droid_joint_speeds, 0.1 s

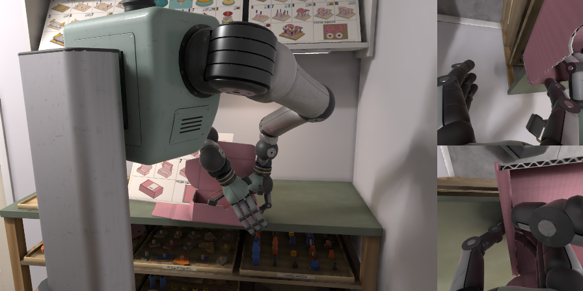R joints 75 3 -104 62 -63 2 21, 540 44 19, -6 17 -98, -61 77 17, 3, tips 0 -11 143, 23 10 142, 0 10 145, -23 11 145. L joints 67 28 -107 117 -37 -53 8, 441 -25 65, 46 -34 -82, 77 62 18, 118, tips 0 69 145, 23 -66 147, 0 -66 147, -23 -66 147. Torso joints 859. Base. Camera -431 -592 508, 76 62 -21, 63 -78 -2

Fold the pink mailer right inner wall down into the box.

[0.00, 0.01, 0.00, 0.01, 0.00, 0.00, 0.00, 1.00, 0.000, 0.000, 0.000, 0.000, 0.000, 0.000, 0.000, 0.000, 0.000, 0.000, 0.000, 0.000, -0.03, -0.01, -0.04, -0.06, 0.11, 0.01, -0.10, 0.08, 0.000, 0.000, 0.000, 0.000, 0.000, 0.000, 0.000, 0.000, 0.000, 0.000, 0.000, 0.000, -0.001, 0.000, 0.000, 0.00]
